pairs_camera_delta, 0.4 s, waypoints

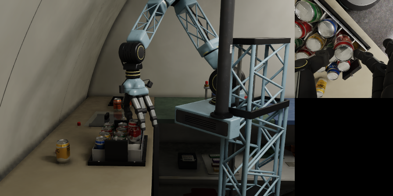R -54 89 1260, 3 98 21, 62 15 -77, 42, tips 0 -34 176, 30 95 176, 0 32 178, -30 95 176. Base. Camera 1362, 0 -98 -22

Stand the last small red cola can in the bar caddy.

position x=+0 y=+51 z=+11 rotation rx=-0.3 ry=+0.5 rz=+0.3 grip=-14 thumb thumb_x=+0 thumb_y=+10 thumb_z=-3 index index_x=+0 index_y=+0 index_z=+0 middle middle_x=+0 middle_y=-16 middle_z=-5 ring ring_x=+0 ring_y=+0 ring_z=+0 | base forward=+0 left=+0 turn_left=+0.0
